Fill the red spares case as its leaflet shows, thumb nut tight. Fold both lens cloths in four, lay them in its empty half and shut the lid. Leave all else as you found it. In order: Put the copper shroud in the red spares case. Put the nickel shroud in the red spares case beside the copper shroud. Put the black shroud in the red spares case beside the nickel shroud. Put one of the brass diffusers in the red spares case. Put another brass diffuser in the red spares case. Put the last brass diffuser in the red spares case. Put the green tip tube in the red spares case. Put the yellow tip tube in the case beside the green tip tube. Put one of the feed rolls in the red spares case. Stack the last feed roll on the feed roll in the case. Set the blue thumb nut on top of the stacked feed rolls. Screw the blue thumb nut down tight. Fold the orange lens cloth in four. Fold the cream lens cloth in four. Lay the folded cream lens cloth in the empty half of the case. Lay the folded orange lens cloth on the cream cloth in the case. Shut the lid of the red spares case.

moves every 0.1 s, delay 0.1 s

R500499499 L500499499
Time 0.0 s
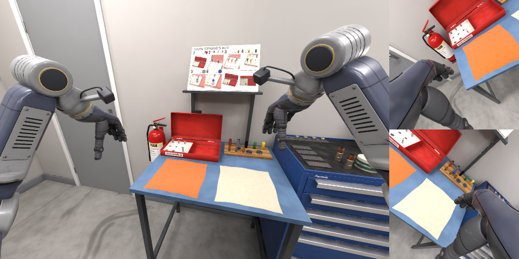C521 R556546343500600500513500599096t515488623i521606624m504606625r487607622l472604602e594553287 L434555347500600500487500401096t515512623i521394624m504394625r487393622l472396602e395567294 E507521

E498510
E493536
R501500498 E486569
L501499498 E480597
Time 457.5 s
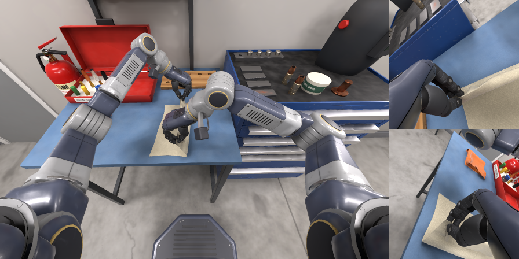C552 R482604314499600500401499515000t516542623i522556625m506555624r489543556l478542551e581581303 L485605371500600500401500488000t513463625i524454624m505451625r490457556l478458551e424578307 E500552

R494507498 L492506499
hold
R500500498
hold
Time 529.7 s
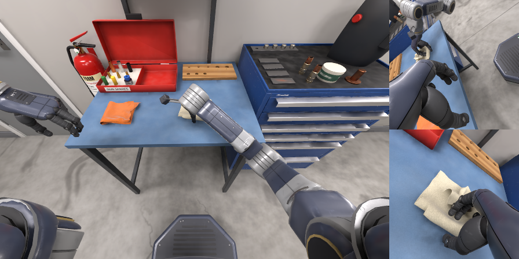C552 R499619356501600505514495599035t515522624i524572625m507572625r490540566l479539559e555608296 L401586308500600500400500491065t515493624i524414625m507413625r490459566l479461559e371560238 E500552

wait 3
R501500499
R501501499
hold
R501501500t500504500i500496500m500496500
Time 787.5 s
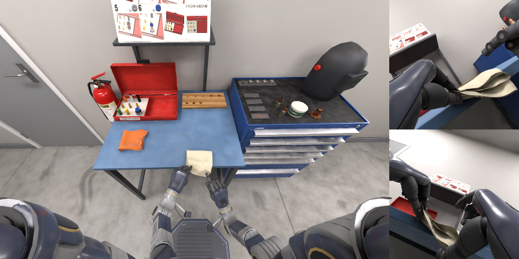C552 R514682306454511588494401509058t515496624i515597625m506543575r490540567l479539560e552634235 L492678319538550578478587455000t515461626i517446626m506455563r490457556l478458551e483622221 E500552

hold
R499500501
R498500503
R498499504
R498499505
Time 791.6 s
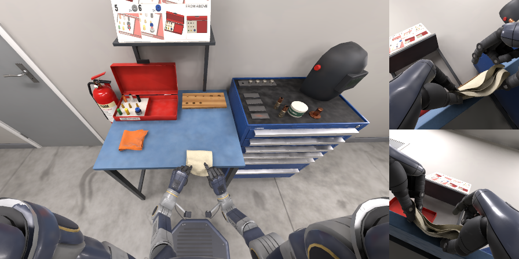C552 R513677319453510588495401509034t515513625i515580626m506544574r490540566l478539559e552634236 L492678319538550578478587455000t515461626i517446626m506455563r490457556l478458551e483622221 E500552

R501497499t500503500i500496500m500500501
R501497499i500498500m500500501r500500501
R502497499t500505500i500494500m500500498r500500499l500500499
R502497499t500502500i500498500m500500499r500499500l499500500
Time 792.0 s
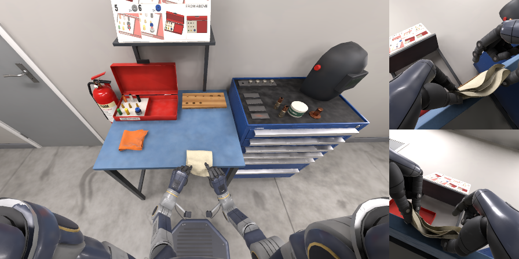C552 R513676319453510588495401509029t515516624i515576625m506543574r490541566l479539560e552634235 L492678319538550578478587455000t515461626i517446626m506455563r490457556l478458551e483622220 E500552

R501497499i500501500l499500500
Rm500500501l500500501
Rl501500500
hold
Rt500501500i500499500
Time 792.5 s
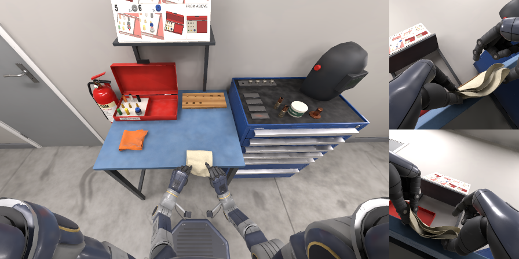C552 R514675319453510588495401509027t515518624i515576625m506543574r490540566l479539559e552634234 L492678319538550578478587455000t515461626i517446626m506455563r490457556l478458551e483622220 E500552

R500500500499500499500t500505500i500495500
R500501501498500499500
R500501500498500499500t500505500i500495500
R500501500498500498500t500504500i500495500
R500501501497500498500t500504500i500495500
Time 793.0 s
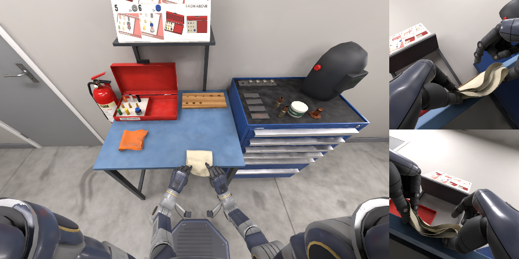C552 R514675319453513588494401511020t515522624i515571625m506543574r490540566l479539559e552634232 L492678319538550578478587455000t515461626i517446626m506455563r490457556l478458551e483622221 E500552

R501501501497500499500t500504500i500495500
R501501500497500499500t500505500i500495500
R500501500497500498500t500505500i500495500
R500501500498500498500t500505500i500495500
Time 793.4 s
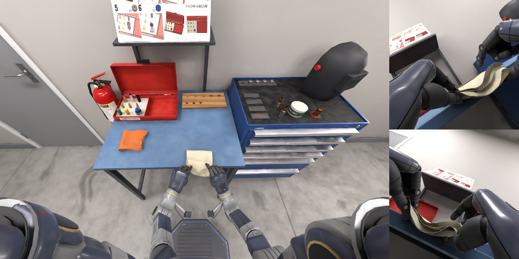C552 R514676320454518587492402516012t515527625i516566625m506543574r490540566l479539559e552634229 L492678319538550578478587455000t515461626i517446626m506455563r490457556l478458551e483622221 E500552

R500501500498500499500t499505500i500495500
R500501500497500499500t499505500i500495500
R500502500497500498500t500505500i501495500
R500501500498500498500t500505500i500494500
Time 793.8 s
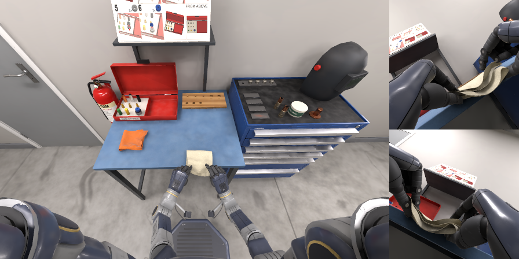C552 R514677320454522586490403520003t515533625i516559626m506543574r490540566l479539559e552634227 L492678319538550578478587455000t515461626i517446626m506455563r490457556l478458551e483622220 E500552

R500501499498500499500t500505500i500494500
R500501499498500499500t500505500i501494500
R500501499498500499500t500506500i501494499
R499500499498500499500t500507500i501493498
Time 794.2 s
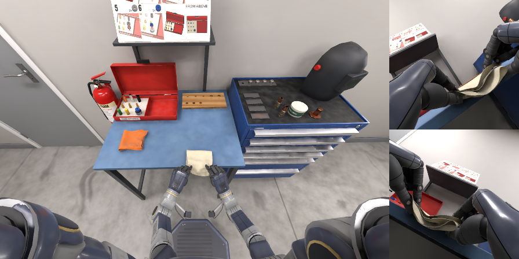C552 R515678321455526585487403523000t515538625i516554626m506543574r490540566l479539559e552633225 L492678319538550578478587455000t515461626i517446626m506455563r490457556l478458551e483622221 E500552

R499500499498500499500
R499501499498500499500t500508497i501492498
R500501499498500499500t501510496i502490497m500500497r500500497l500500498
R500500499499500499500t501512496i502488496
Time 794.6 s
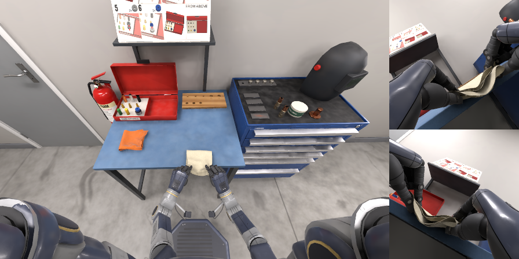C552 R514679321455530584486404526000t515539626i516553626m506543574r490540566l479539559e553633223 L492678319538550578478587455000t515461626i517446626m506455563r490457556l478458551e483622221 E500552

Rm500500497r500500497l501500497
Rm500500497r500500497
Rt501514496m500500497r500500497l501501498
Ri502488496m500500497r500500497l500500498
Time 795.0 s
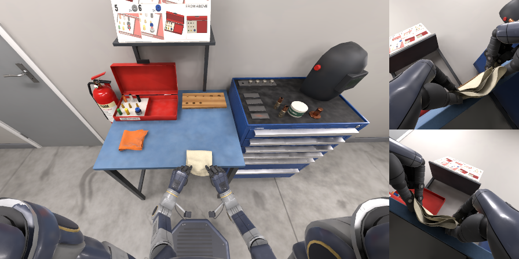C552 R515679320455531584485405527000t515538626i516552626m506544570r490540562l479539556e553633223 L492678319538550578478587455000t515461626i517446626m506455563r490457556l478458551e483622221 E500552

Rm500500497l500500498
Rm500500497r500501498l500501498
Rt501514496
Rm500501498r500501498l500501499
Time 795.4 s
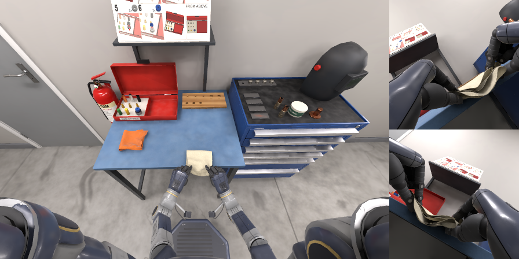C552 R515679320455531584485405527000t515538626i516552626m506544566r490540560l479540554e553633223 L492678319538550578478587455000t515461626i517446626m506455563r490457556l478458551e483622221 E500552

Rt501515496i502487496m500501498r499501498l500501499
Rl500501498
Rr500501499
Ri502485495m500500499r500501499
hold
Rt502515495r500501499
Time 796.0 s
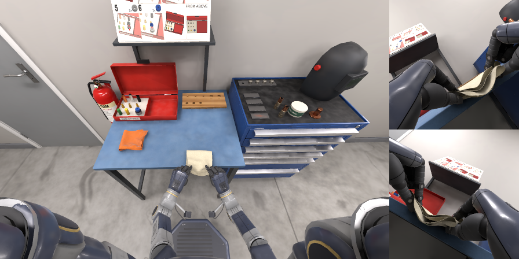C552 R515679320455531584485405527000t515539626i516553626m506545563r490542556l478542551e553633223 L492678319538550578478587455000t515461626i517446626m506455563r490457556l478458551e483622221 E500552

Ri503485495r500501499
hold
R499498500499500500500t501516495 L500498500
R499494501497500499500i501485494 L500494501501500499500
R500490501496500497500t500517495 L500490501
R500488502495500497500t500515495i501486495 L499489501501500499500
